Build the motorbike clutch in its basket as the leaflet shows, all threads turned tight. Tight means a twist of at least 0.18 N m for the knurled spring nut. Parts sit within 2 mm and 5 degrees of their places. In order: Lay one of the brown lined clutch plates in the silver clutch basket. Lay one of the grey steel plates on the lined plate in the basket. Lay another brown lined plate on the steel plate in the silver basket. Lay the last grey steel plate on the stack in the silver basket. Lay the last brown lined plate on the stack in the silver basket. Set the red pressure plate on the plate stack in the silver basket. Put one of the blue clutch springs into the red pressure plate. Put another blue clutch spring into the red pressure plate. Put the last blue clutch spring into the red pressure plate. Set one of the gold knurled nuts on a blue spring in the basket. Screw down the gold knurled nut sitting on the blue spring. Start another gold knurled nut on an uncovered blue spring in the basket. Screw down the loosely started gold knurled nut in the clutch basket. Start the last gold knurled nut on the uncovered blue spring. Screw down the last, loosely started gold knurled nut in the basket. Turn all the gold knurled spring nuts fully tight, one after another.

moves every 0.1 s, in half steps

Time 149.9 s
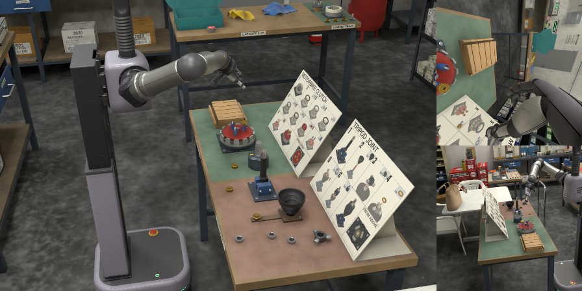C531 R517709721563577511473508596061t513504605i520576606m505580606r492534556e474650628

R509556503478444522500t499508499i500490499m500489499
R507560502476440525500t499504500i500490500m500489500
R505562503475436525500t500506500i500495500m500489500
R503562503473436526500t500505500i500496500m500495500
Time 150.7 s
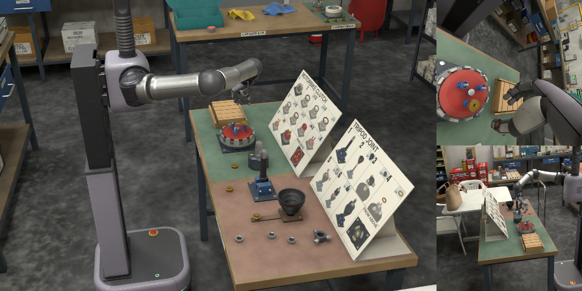C531 R519730722527595516416515553033t513517604i520562605m505563605r492534555e488671642

R506564504473438526500t500499500i500501500m500501500r500500501
R506564504473438526500r500500501
R506564504473438526500
R508564504472438524500t500499500
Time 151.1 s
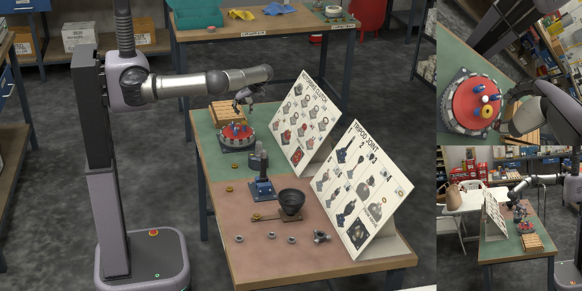C531 R520741722508599508402506518038t513514605i520565605m505565605r492534555e492679662

R503548503477450520500
R499528503485470511500
hold
hold
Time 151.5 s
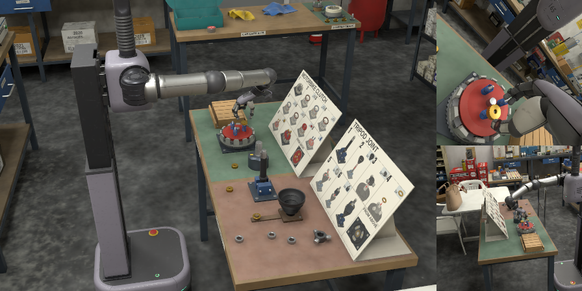C531 R520746722500600500400500501038t513514605i520565605m505565605r492534555e489687679

hold
hold
R501510502
R500520500
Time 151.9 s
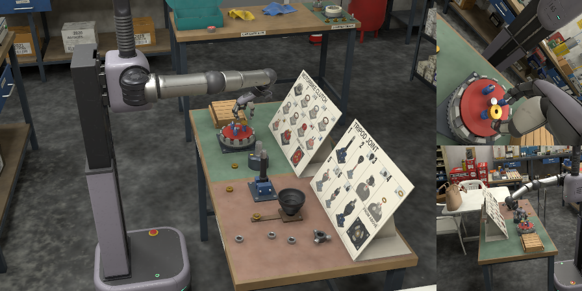C531 R520747722500600500400500501038t513514605i520565605m505565605r492534555e489687679

R500530500
R501530497
R500522500
R500512500
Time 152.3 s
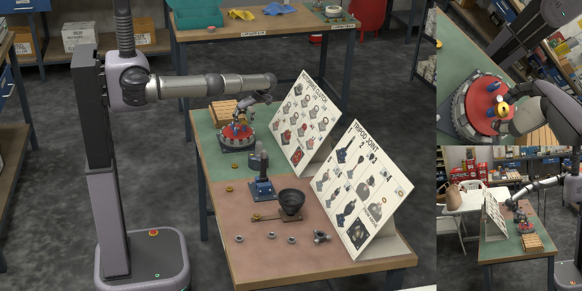C531 R521752722500600500400500501038t513514605i520565605m505565605r492534555e488690681

hold
hold
hold
Rt500505500i500496500m500496500
Ri500495500m500495500
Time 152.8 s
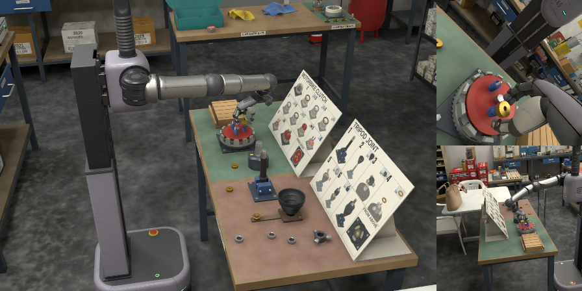C531 R521752722500600500400500501035t513516605i520563605m505563605r492534555e488691682

Rt500505500i500495500m500495500
Rt500505500i500495500m500495500
Rt500504500i500495500m500495500
Rt500504500i500495500m500495500
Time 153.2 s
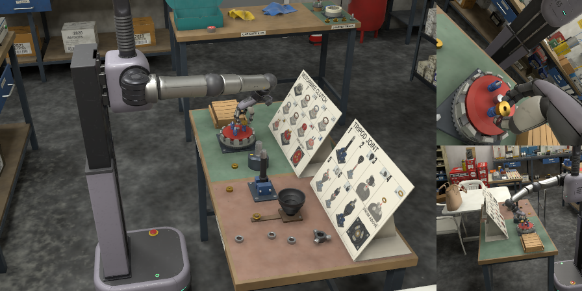C531 R521752722500600500400500501024t513521605i520557605m505557606r492534555e488691682

Rt500504500i499500500m500497500
Rt500504500i500501500m500500499
Rt500503499i500497499m500497499
Rt501511497i499491498m500493497r500500498
Rt501512496m500491497
Rt501514496i499491498m500491497r500500497
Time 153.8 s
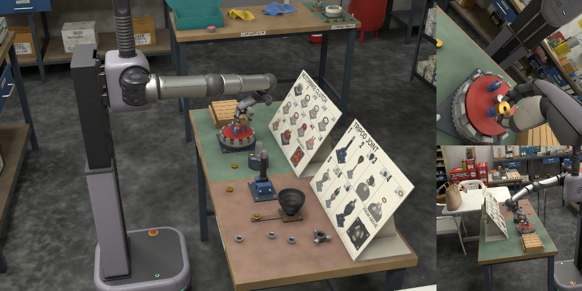C531 R521752722500600500400500501019t513524604i520556605m505555605r492534554e488691682

Rt501515495i499491497e500490506
Ri499490497m499491497r500500498e497478509
Rt501516495r500500498
Rr500500498e495476516
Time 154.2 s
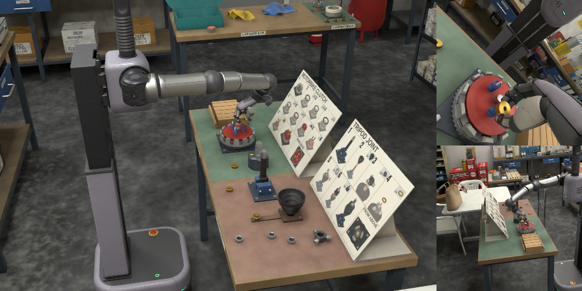C531 R521752722500600500400500501018t513525604i521555605m505555605r492534552e488689683

Rr500500498e494478519
Rt502515495i498492498m500493497r500500498e494480525
Rr500500498e492482521
Re491484524
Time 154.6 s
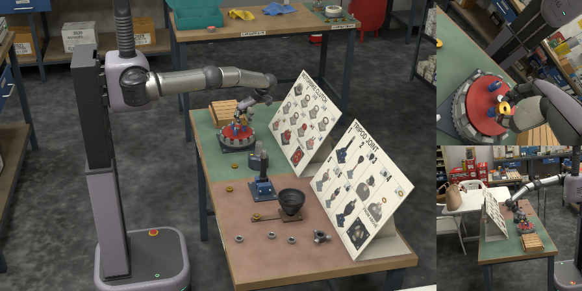C531 R521752722500600500400500501018t512525604i520556605m504555605r492534549e487685686

hold
R498498501500530500500r500501499
R498498501500572500500e513442462
R498498501500610500500
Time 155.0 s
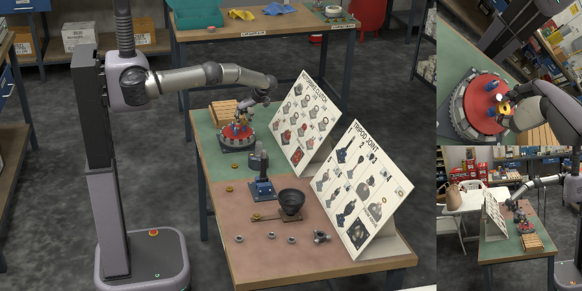C531 R521752722500600500402500522018t513525604i520556605m504554605r492535548e487681685

R497498499500630500500
R498498501500638500500i499490497r500501499
R498498501500638500500t502517494i499489496m500492497
R498498501500638500500t502518494e486414433
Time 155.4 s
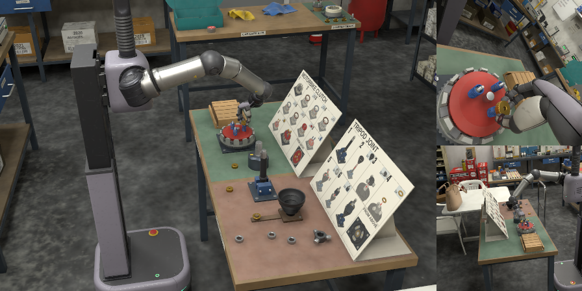C531 R521752722500600500445500583017t512525604i521555605m504553604r492536547e488665673

R498498501502638499500t503519493
R498496501500640500500t503522492i497488497m500491497
R499498503500640500500m500492497
R499498503500638500500
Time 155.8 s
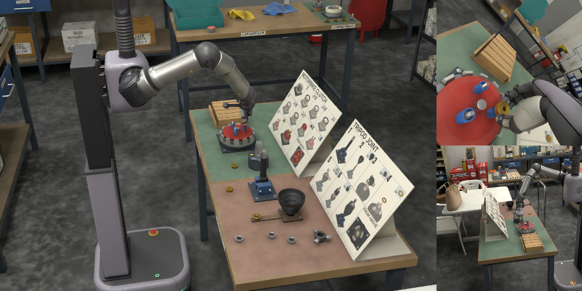C531 R521752722500600500510500599017t512524604i520554605m504553605r492536547e485654664

R499498503500638500500t504523491i498489496
R498498501498638501500e507514464
R500498500498638501500
R501498502497638499500
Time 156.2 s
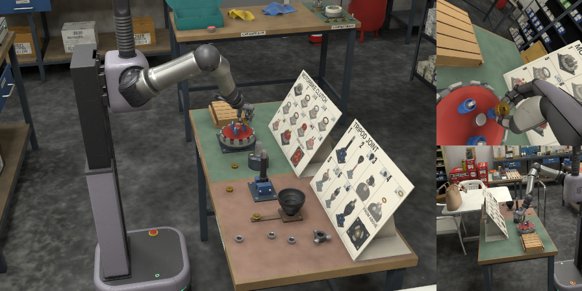C531 R521752722499600501577500564017t512524604i520554605m504553605r492536547e485654658

R501498502497638499500
R501498502499638498500
R501498504499638498500
R501498504499638498500
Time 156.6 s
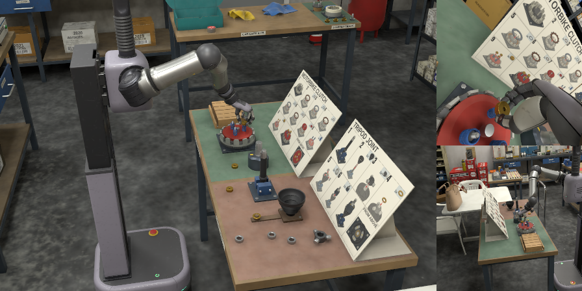C531 R520752722499600501598501482017t512524604i520554605m504552605r492536547e486658668

R501498504497638499500
R501498504497638499500
R501498502497638499500
R501498502499638498500
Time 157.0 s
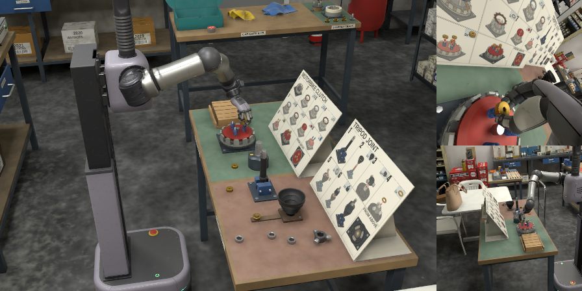C531 R520752722500600500557500418017t511524604i520554605m504552605r492536547e486665681

R503498501500638500500
R503498501500638500500
R503498501500640500500
R501498502499640498500
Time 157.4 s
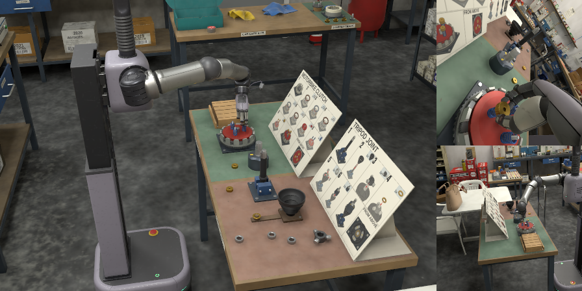C531 R520752722499600500493500400017t511524604i520554605m504553605r492536547e485678689

R500498500499638498500
R500498500499638498500
R500498500501638497500
R499498498499640498500
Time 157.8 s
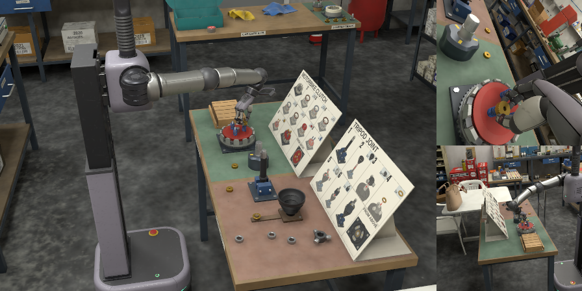C531 R521752722500600500419500442017t511525604i520555605m504553605r492536547e483690693

R501498497500638500500
R499498498500608500500
R499498498500566500500
R498498501500530500500t506522492i498487496
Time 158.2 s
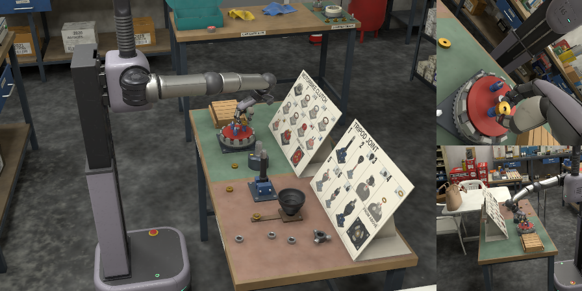C531 R521752722500600500400500493017t511525604i520555605m504554605r492536547e487691684

hold
R498498501
hold
Rt503515495i499491497m501495498
Rt501504499i500498499m500499499
Rt500499500i500501500m500501500
R499498498t500498500i500502500m499502500
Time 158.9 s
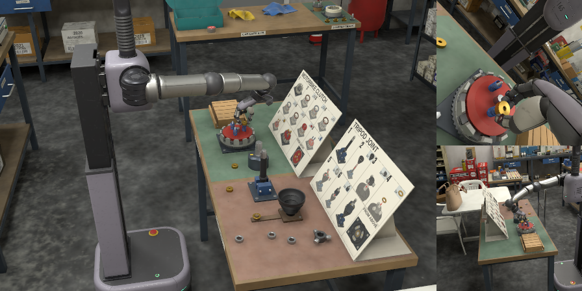C531 R521752722500600500400500496019t512524604i521556605m504554605r492536547e487691684

Rt500497500i499503500m500503500
Rt500495500i500505500m500506500r500500501
Rt500493500i500507500m501508500r500499504
Ri500504500r500498505
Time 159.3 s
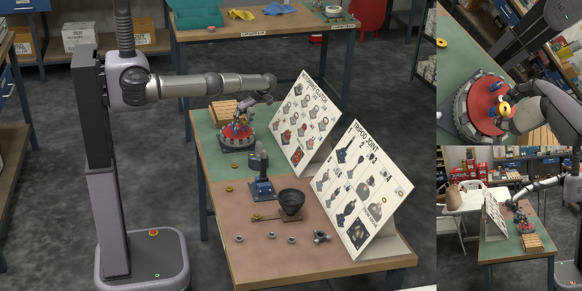C531 R521752722500600500400500496027t512520604i520560605m504559605r492536547e487691684

Rm501503500r500498506
hold
Rr500500503
Rr500500502
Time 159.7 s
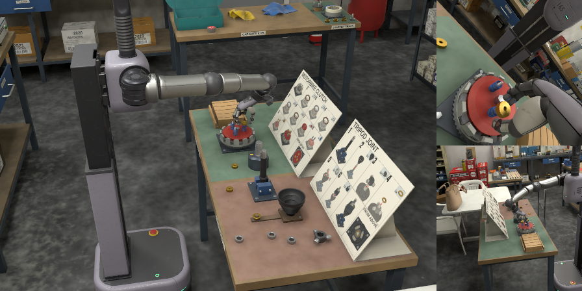C531 R521752722500600500400500496036t512516604i520563605m505563605r492534554e487691684

R498498501500486500500
R498498501500446500500
R496498501500402500500
R497498503500374500500
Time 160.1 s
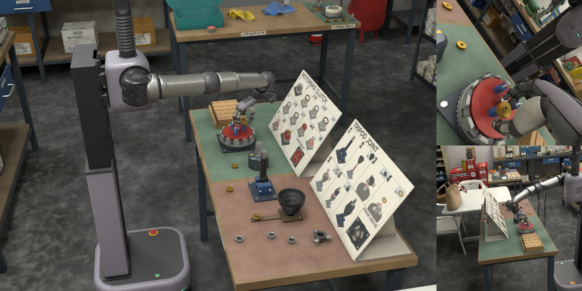C531 R521753722500600500407500464036t512515604i520563605m505563605r492534555e485692690

R497496503500360500500
R498496501500356500500
R499498498498354501500
R497498499498354501500
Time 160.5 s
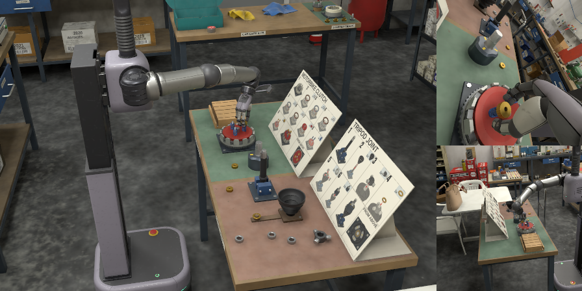C531 R521752722500600500462500408036t512515604i520563605m505563605r492534555e484685691

R496498499498354501500
R496498499500354500500
R496498499500354500500
R496498499501354502500
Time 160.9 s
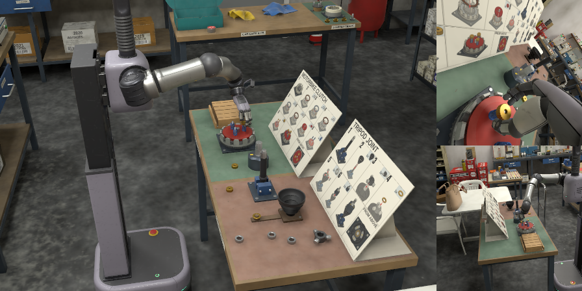C531 R521752722501600500541500409036t512515604i520563605m505563605r492534555e486672684

R494498500499356503500
R494498500498356501500
R494500502500354500500
R494500502500354500500
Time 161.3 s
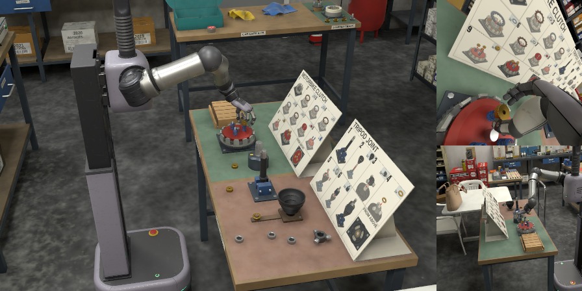C531 R521752722500600500595500468036t512515604i520563605m505563605r492534555e487662673

R494500500500354500500
R494498500500354500500
R494498500500354500500e495482420
R494498502500354500500
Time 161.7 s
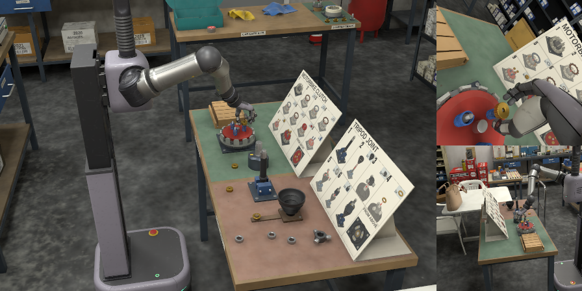C531 R521752722500600500592500538036t512515604i520563605m505563605r492534555e486657659

R496500501500354500500
R499498503502354499500
R497496503502354499500
R496496501500354500500
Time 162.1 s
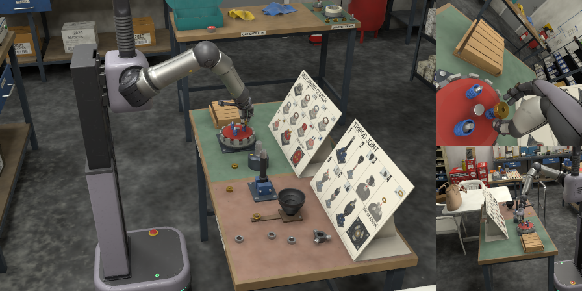C531 R521753722501600500535499594036t512515604i520563605m505563605r492534555e485653662

R495496497499354503500e510538564
R494498496499354503500
R495498497499354503500
R493498498498356501500
